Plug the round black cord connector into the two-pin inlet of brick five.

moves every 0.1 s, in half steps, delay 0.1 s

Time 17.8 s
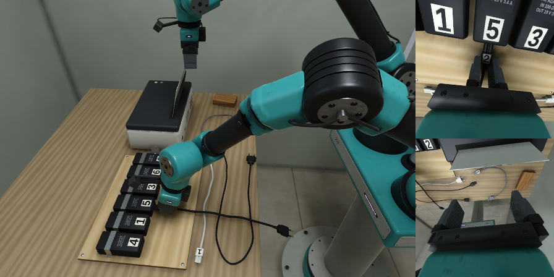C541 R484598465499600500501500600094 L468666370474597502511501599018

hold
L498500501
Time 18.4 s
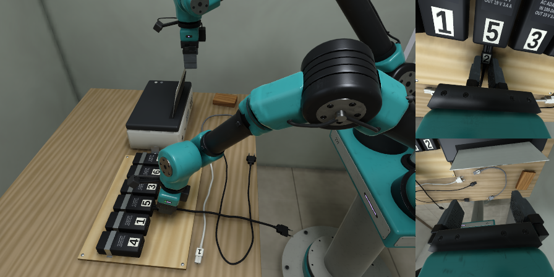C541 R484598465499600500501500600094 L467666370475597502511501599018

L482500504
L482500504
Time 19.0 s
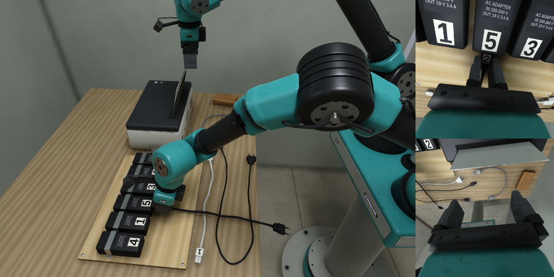C541 R484598465499600500501500600094 L464666370476597502511501599018

L496500501
L501500502
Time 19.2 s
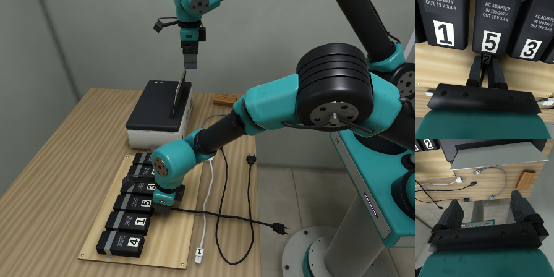C541 R484598465499600500501500600094 L464666370475597502511501599018

L503500500
hold
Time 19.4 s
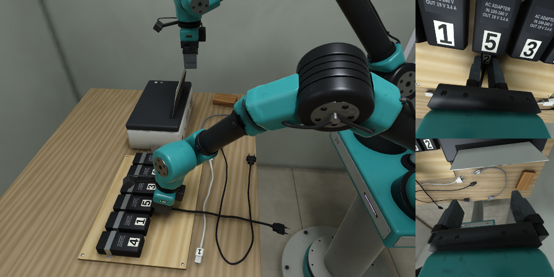C541 R484598465499600500501500600094 L464667370474597502511501599018

hold
L501498502500500500540
L501498502500500500540
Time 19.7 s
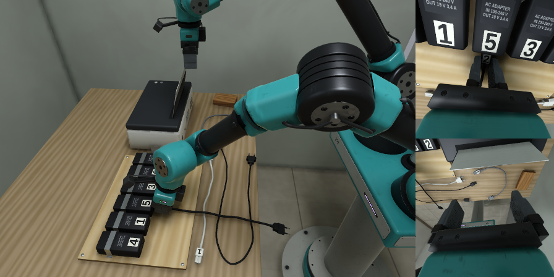C541 R484598465499600500501500600094 L464667370474597502511501599018

L501500502500502500540
L500500500500502500540
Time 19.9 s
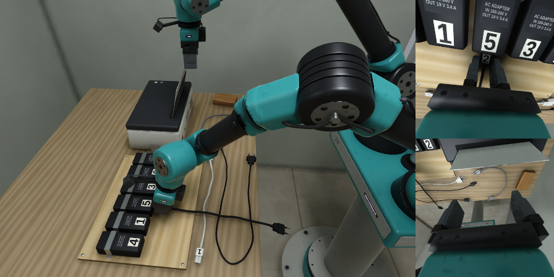C541 R484598465499600500501500600094 L464666370474597502511501599033

L504492499500500500540
L509482498500500500540
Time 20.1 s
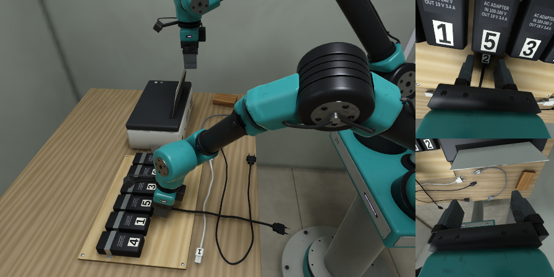C541 R484598465499600500501500600094 L464666370474597502511501599047

L517464499500500500539
L526444498
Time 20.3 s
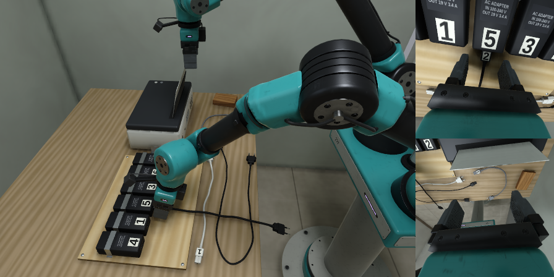C541 R484598465499600500501500600094 L465664370474597502511501599065

L530424497
L532416495
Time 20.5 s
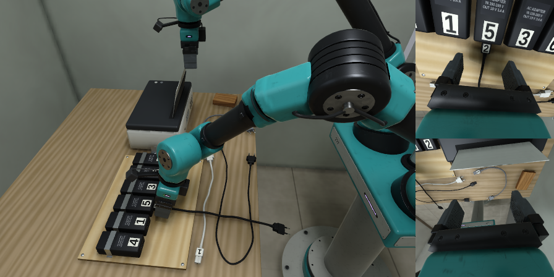C541 R484598465499600500501500600094 L468658370474597502511501599083

L529426498
L520444500
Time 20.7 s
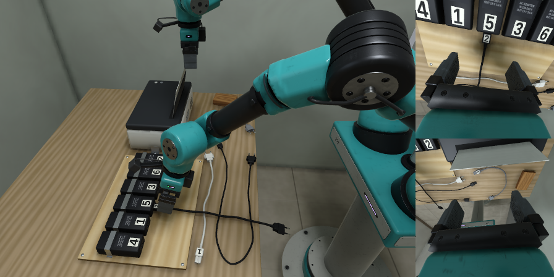C541 R484598465499600500501500600094 L472647369474596502511501599094

L510470500
L503490500
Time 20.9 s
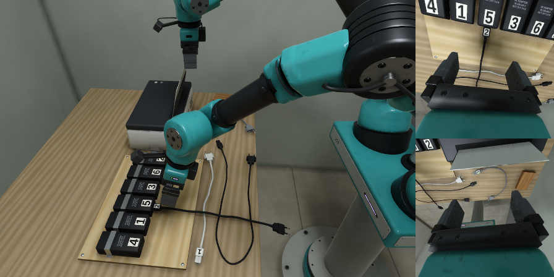C541 R484598465499600500501500600094 L474642369474597502511501599094

L500500500
hold
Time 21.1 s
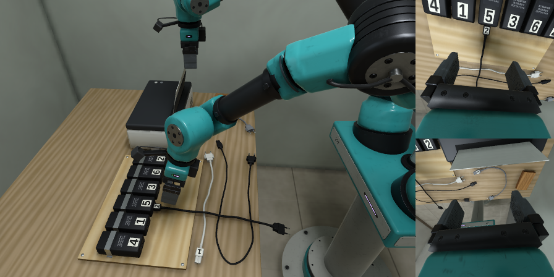C541 R484598465499600500501500600094 L474641369474597502511501599094

hold
hold
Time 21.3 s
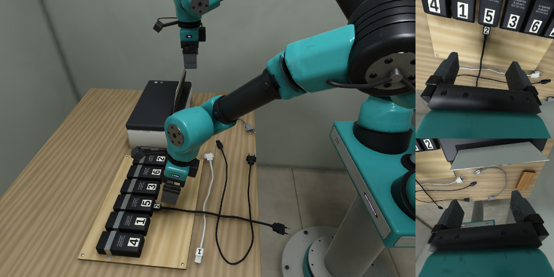C541 R484598465499600500501500600094 L474641369474597502511501599094

hold
hold
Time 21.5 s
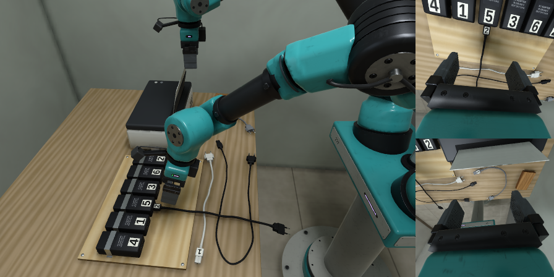C541 R484598465499600500501500600094 L474641369474597502511501599094

hold
hold
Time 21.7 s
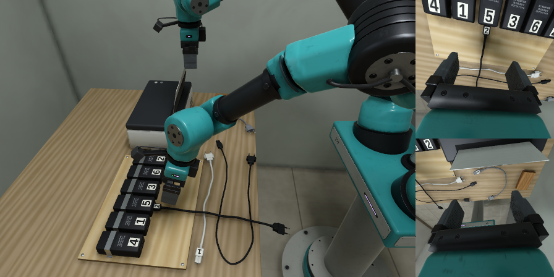C541 R484598465499600500501500600094 L474641369474597502511501599094

done
